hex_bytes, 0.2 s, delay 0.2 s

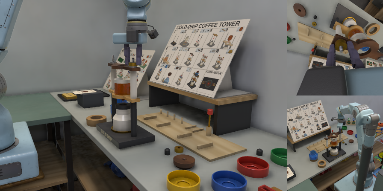R -20 67 818, 0 100 0, -91 0 40, 28. Camera 1146, 0 21 98, 100 0 0

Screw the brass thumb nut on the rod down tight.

7F97EB802800802752680
